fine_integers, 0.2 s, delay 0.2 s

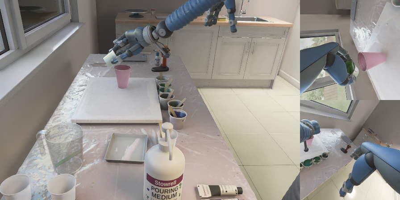R 737 130 391, 0 0 -100, 100 0 0, 154, tips 26 -17 196, 37 167 199, 7 168 200, -22 168 194. L 972 612 210, 19 83 -53, -97 23 0, 59, tips 26 -29 198, 42 -114 200, 11 -115 199, -19 -69 90. Camera -201 1051 595, 78 -44 -45, -48 -88 3
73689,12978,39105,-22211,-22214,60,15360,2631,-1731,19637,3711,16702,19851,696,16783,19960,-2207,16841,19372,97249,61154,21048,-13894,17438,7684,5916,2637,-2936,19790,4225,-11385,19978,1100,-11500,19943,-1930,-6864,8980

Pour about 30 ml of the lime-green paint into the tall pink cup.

73663,13002,39078,-22207,-22217,55,15360,2630,-1732,19637,3711,16702,19851,695,16783,19960,-2208,16840,19372,96962,60963,20979,-13408,16876,8135,4419,2755,-4029,19623,4150,-10831,19875,1070,-11023,19763,-1934,-6867,8971
